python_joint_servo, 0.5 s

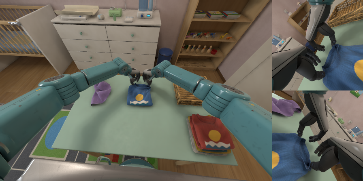R joints 70 8 -79 49 56 -42 14, 636 -28 839, 1 0 -100, 85 52 1, 32, tips 15 24 124, 21 70 126, 4 70 125. L joints 70 13 -78 53 59 -43 12, 632 59 839, -1 1 -100, -85 52 2, 32, tips 15 -24 125, 21 -70 125, 4 -70 125. Torso joints 332. Base. Camera 134 7 1380, 61 5 -79, 9 -100 0
right.servo_j([1.217, 0.131, -1.374, 0.848, 0.980, -0.730, 0.247])
right.gripper.move(0.032)
right.move_thumb(0.015, 0.024, 0.124)
right.move_index(0.021, 0.070, 0.126)
right.move_middle(0.004, 0.070, 0.125)
left.servo_j([1.214, 0.220, -1.369, 0.922, 1.028, -0.751, 0.211])
left.gripper.move(0.032)
left.move_thumb(0.015, -0.024, 0.125)
left.move_index(0.021, -0.070, 0.125)
left.move_middle(0.004, -0.070, 0.125)
torso.move(0.332)
base.move(0.000, 0.000, 0.000)

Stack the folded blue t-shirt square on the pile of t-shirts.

right.servo_j([1.191, 0.139, -1.386, 0.861, 0.765, -0.581, 0.358])
right.move_index(0.021, 0.071, 0.125)
right.move_middle(0.004, 0.071, 0.125)
left.servo_j([1.185, 0.229, -1.375, 0.939, 0.814, -0.597, 0.322])
left.move_middle(0.004, -0.071, 0.126)
